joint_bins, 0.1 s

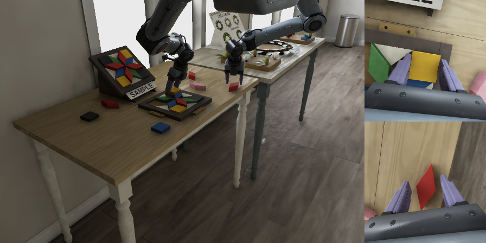R joints -23 43 -21 113 -24 -77 -54, 275 -352 44, 16 -34 -93, -90 -43 0, 60. L joints 43 0 -82 64 -43 -63 -56, 469 -78 51, 41 3 -91, 7 -100 0, 56. Torso joints 578. Base. Camera -481 926 603, 58 -66 -48, -76 -65 -2

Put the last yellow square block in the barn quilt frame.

129 129 126 127 129 129 129 163 128 127 127 126 130 129 127 125 128 128 128 128
